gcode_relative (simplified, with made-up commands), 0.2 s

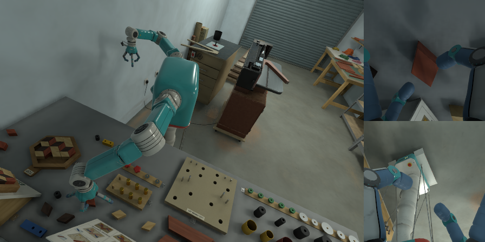R 392 -310 240, 1 0 -100, -93 -37 -1, 40, tips 0 -27 112, 97 0 108, 0 27 111, -96 0 108. L 279 673 31, 0 1 -100, 2 -100 -1, 40, tips 0 27 111, 94 0 111, 0 -27 111, -96 0 108. Base. Camera 0 1001 893, -6 -75 -66, -98 -9 19

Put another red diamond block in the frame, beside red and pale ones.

T2 G91 G1 X-0.7 Y0.1 Z-4.2 A0.0 B0.0 C0.0 S32.7
T2 M100 (thumb) 0.0 -5.9 0.0
T2 M100 (index) -0.1 0.0 1.1
T2 M100 (middle) 0.0 4.3 0.0
